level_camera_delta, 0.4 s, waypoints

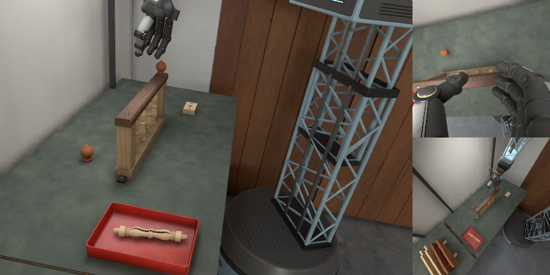R -162 268 1020, -27 96 -6, 31 14 94, 51, tips 0 -38 176, 30 35 178, 0 36 178, -30 35 178. Camera 571, 6 49 87, 99 -13 0

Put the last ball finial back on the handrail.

R470500450516444516501t500500500i500499499m500500500r500500499
